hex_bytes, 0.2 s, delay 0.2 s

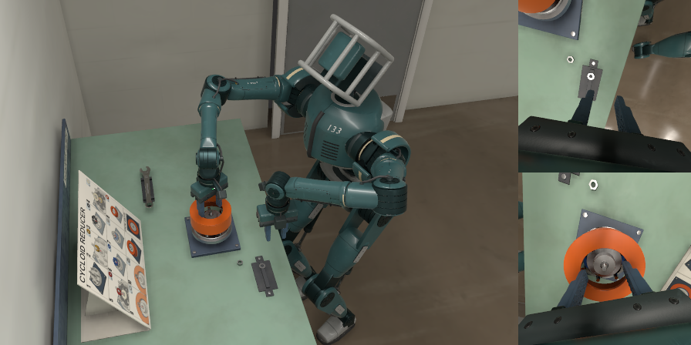R -121 1280 1197, 0 100 -1, -73 -1 -69, 60. L 82 1262 1075, 1 100 0, 97 -1 23, 36. Base. Camera 1408, 2 68 73, 100 -3 0

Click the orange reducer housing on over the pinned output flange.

80180283F8008008005D1800800800800800800AB4800800800
